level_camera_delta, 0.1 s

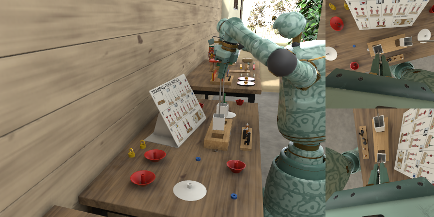R 313 264 1371, -3 97 -24, -99 1 14, 5. L 258 258 1184, -17 97 17, 70 0 71, 5. Base. Camera 1344, -1 33 95, 100 2 0

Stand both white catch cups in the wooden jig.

R500500477500489500495 L498504487501508501495 B500500500
